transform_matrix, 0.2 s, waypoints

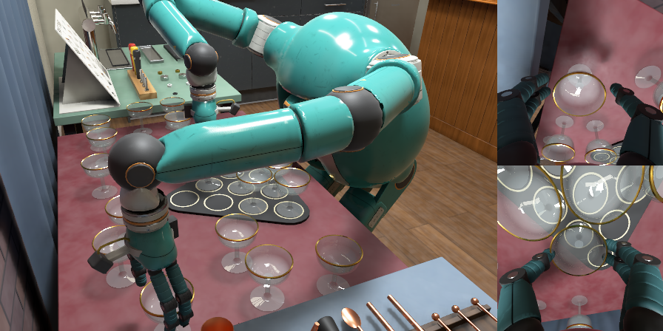R 401 -42 819, -1 1 -100, 40 92 1, 72, tips 0 -47 146, 12 42 147, -12 42 147. L 678 324 814, 0 0 -100, 12 -99 0, 91, tips 0 55 145, 12 -54 146, -12 -53 147. Base. Camera 803 760 1290, -48 -73 -49, -84 54 1
right matrix: -0.917 0.398 -0.009 0.401 0.398 0.917 0.014 -0.042 0.014 0.010 -1.000 0.819; gripper: 0.072; thumb: 0.000 -0.047 0.146; index: 0.012 0.042 0.147; middle: -0.012 0.042 0.147
left matrix: 0.992 0.125 0.002 0.678 0.125 -0.992 0.002 0.324 0.002 -0.002 -1.000 0.814; gripper: 0.091; thumb: 0.000 0.055 0.145; index: 0.012 -0.054 0.146; middle: -0.012 -0.053 0.147
base: 0.000 0.000 0.000

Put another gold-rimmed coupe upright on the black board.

right matrix: -0.917 0.398 -0.008 0.401 0.398 0.917 0.012 -0.042 0.012 0.008 -1.000 0.819; gripper: 0.057; thumb: 0.000 -0.045 0.146; index: 0.012 0.040 0.147; middle: -0.012 0.040 0.147
left matrix: 0.992 0.125 0.002 0.677 0.125 -0.992 0.002 0.323 0.002 -0.002 -1.000 0.813; gripper: 0.072; thumb: 0.000 0.043 0.145; index: 0.012 -0.042 0.146; middle: -0.012 -0.041 0.147
